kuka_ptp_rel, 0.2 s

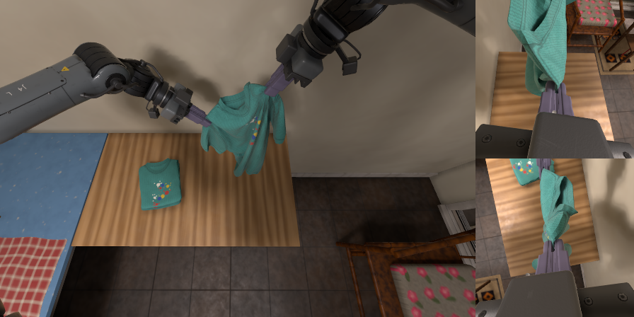R joints 119 31 -100 88 -70 34 67, 546 -80 596, 6 42 -90, 100 -2 6, 2. L joints 101 40 -109 85 -41 48 52, 553 95 458, -15 -75 -65, -98 20 0, 2. Torso joints 755. Base. Head 0 66. Camera 219 0 925, 41 0 -91, 0 -100 0

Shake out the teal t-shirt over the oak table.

R: PTP_REL {A1 0.66, A2 -0.40, A3 -1.43, A4 0.06, A5 -0.37, A6 -1.25, A7 -0.43}
R: GRIP(0.0)
L: PTP_REL {A1 5.21, A2 -0.62, A3 -0.91, A4 2.31, A5 -4.79, A6 -4.49, A7 2.59}
L: GRIP(0.0)
